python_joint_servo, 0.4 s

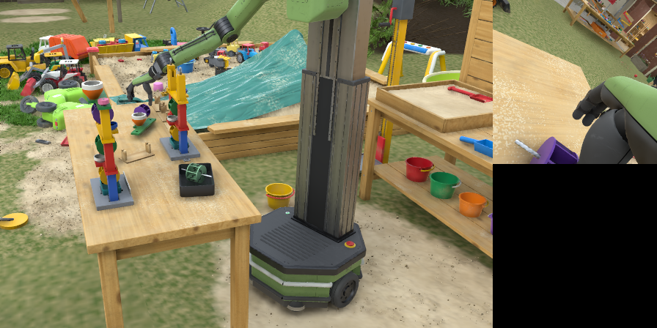R joints 4 42 55 -40 61, 409 -634 84, 0 -17 -98, 52 -84 15, 78, tips 15 0 124, 21 93 125, 4 93 125, -13 93 121. Torso joints 812. Base. Camera 1552 1247 776, -62 -66 -42, -73 68 1
arm.servo_j([0.066, 0.732, 0.968, -0.695, 1.068])
arm.gripper.move(0.078)
arm.move_thumb(0.015, 0.000, 0.124)
arm.move_index(0.021, 0.093, 0.125)
arm.move_middle(0.004, 0.093, 0.125)
arm.move_ring(-0.013, 0.093, 0.121)
torso.move(0.812)
base.move(0.000, 0.000, 0.000)

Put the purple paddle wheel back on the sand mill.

arm.servo_j([0.159, 0.679, 0.724, -0.480, 1.018])
arm.move_thumb(0.015, 0.000, 0.125)
arm.move_index(0.021, 0.094, 0.125)
